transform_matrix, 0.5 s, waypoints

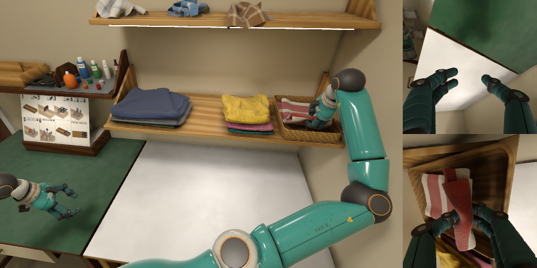R 390 -670 1184, 46 -23 -86, -77 38 -52, 9, tips 0 -25 144, 12 1 145, -12 1 145. L 477 209 965, 26 -42 -87, 97 11 23, 43, tips 0 30 146, 12 -30 146, -12 -29 146. Base. Camera -84 -97 1601, 76 -24 -60, -31 -95 -1
right matrix: -0.442 -0.770 0.460 0.390 -0.897 0.378 -0.231 -0.670 0.004 -0.515 -0.857 1.184; gripper: 0.009; thumb: 0.000 -0.025 0.144; index: 0.012 0.001 0.145; middle: -0.012 0.001 0.145
left matrix: -0.002 0.966 0.259 0.477 0.902 0.114 -0.417 0.209 -0.432 0.232 -0.871 0.965; gripper: 0.043; thumb: 0.000 0.030 0.146; index: 0.012 -0.030 0.146; middle: -0.012 -0.029 0.146
base: 0.000 0.000 0.000

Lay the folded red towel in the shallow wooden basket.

right matrix: -0.443 -0.768 0.462 0.388 -0.896 0.378 -0.231 -0.669 0.003 -0.516 -0.857 1.189; gripper: 0.055; thumb: 0.000 -0.036 0.146; index: 0.012 0.035 0.147; middle: -0.012 0.039 0.146
left matrix: -0.001 0.968 0.251 0.478 0.906 0.107 -0.410 0.209 -0.424 0.227 -0.877 0.965; thumb: 0.000 0.031 0.145; index: 0.012 -0.029 0.146
base: 0.000 0.000 0.001
